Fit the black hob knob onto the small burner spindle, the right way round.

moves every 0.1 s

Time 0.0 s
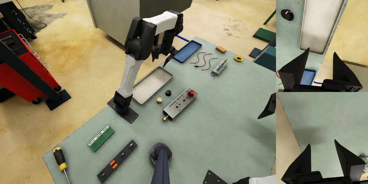C557 R645631292498600498423500563075 L531633387500600499422501563075

hold
L501500497500503500500
L504500491501508500495
L508501481501517500500
L514502468502527500494
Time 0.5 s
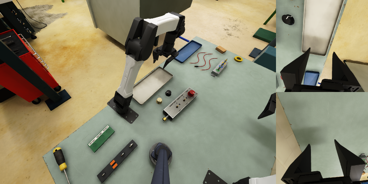C557 R645631293498600498423500563075 L532634384500600499428501569070

L519503457502537499500
L522505449502544499494
L523510445502548499500
L522517445502549500500
L519526450501545500500
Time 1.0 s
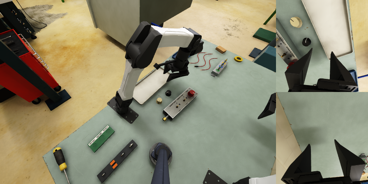C557 R645631293498600498423500563075 L543640361500600500489500599058

L515534458500537501500
L511533468500524502500
L507525477501512501497
L504517486501505501497
L500512493
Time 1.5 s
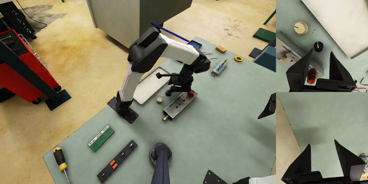C557 R645631293498600498423500563075 L548649350501600501516499599055

hold
hold
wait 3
L500507498
L501508496
L501511494
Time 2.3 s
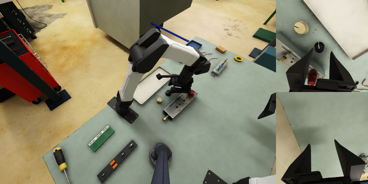C557 R645631293498600498423500563075 L548650349500600500516500599055

L500514493
L500518494
L500520496
L500518498
L499514499
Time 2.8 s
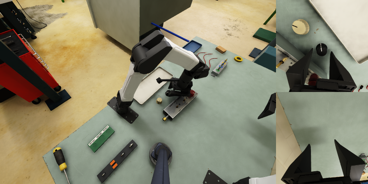C557 R645631293498600498423500563075 L549656347500600500516500599055

hold
hold
L498505499500499501500
L498505499500499501460
L498505499500500501460
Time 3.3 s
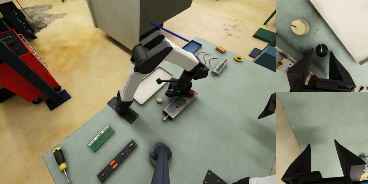C557 R645631293498600498423500563075 L549657347501600500515500599042

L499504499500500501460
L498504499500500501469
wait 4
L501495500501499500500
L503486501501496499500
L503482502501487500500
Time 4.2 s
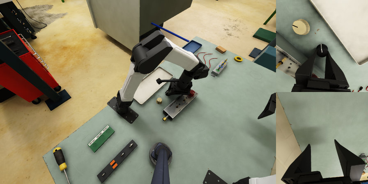C557 R645631293498600498423500563075 L549656347499600500513500599030

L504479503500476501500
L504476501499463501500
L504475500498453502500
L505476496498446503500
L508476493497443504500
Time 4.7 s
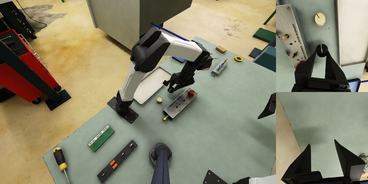C557 R645631293498600498423500563075 L550646346498600498455501589031

L511474491497442503500
L514473490497442501500
L516480488497442501500
L518489485496443501500
L521492482496444500500
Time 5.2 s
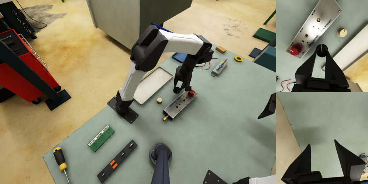C557 R645631293498600498423500563075 L557639341499600492403501525030

L523494480497446499500
L521497481497453499500
L519501481497463499500
L517504484498476499500
L515505488499487499500
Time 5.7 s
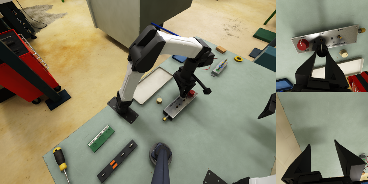C557 R645631292498600498423500563075 L565639335504599490405501469030

hold
L505502495
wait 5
L502500497499500499500
L502498496500500498500
L502499494
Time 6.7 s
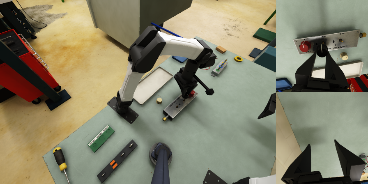C557 R645631293498600498423500563075 L567639333506599490406502465030

L502500492500500498500
L502500491
L502499491500500497500
L501499493
L500500495
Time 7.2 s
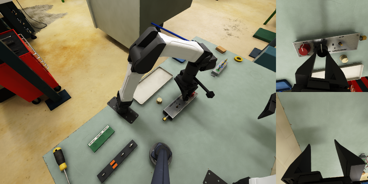C557 R645631293498600498423500563075 L568641331507599490406503465030

hold
hold
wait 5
L499500497499500501500
L498503497498500502500
L497505497
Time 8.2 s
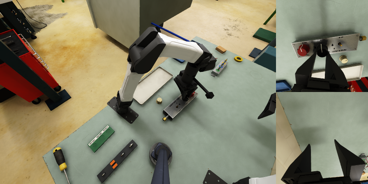C557 R645631293498600498423500563075 L567641330507599490406503465030

L498506497498500503500
L498508497
L498509499499500503500
L498509501500500503500
L497510502502501503500
L496512502502501504500
L494514503
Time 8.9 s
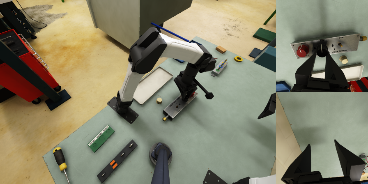C557 R645631293498600498423500563075 L567643330505599490406501465030

L494514503
hold
hold
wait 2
L491516504502500506500
L488522505503500508500
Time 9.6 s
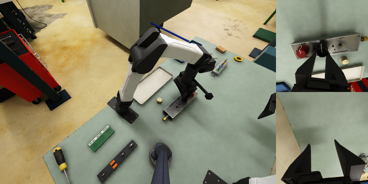C557 R645631293498600498423500563075 L567644331505599490406501465030

L482529506504501511500
L476537509506501515500
L470543510507501518500
L465548514509501521500
L460552514510502523500
